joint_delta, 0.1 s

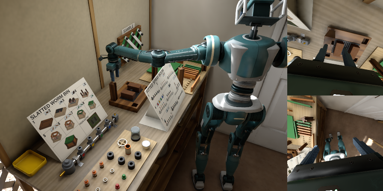R joints 143 25 -112 87 -43 97 -124, 404 -103 1332, 0 0 -100, 0 -100 0, 110. L joints 91 115 -88 49 -92 92 4, 43 800 1060, 0 0 -100, 94 -34 0, 48. Torso joints 486. Base. Camera -1196 510 1835, 80 7 -59, 7 -100 -1

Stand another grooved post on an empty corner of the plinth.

R499501500502499498500500 L518531500642492514606504 T501 B500500500
